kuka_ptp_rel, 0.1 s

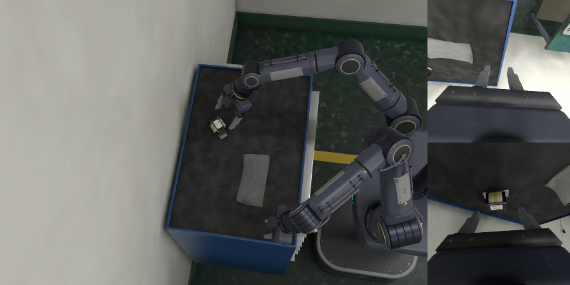R joints -6 43 -1 63 0 51 -39, 679 -132 94, 40 34 -85, -65 76 0, 86. L joints 113 -52 71 106 55 62 -51, 475 265 132, 43 1 -90, -3 100 0, 39. Torso joints 518. Camera 471 589 1667, 14 -36 -92, -98 -16 -8

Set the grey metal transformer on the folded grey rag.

R: PTP_REL {A1 0.15, A2 0.09, A3 0.14, A4 -0.26, A5 0.08, A6 0.34, A7 -0.25}
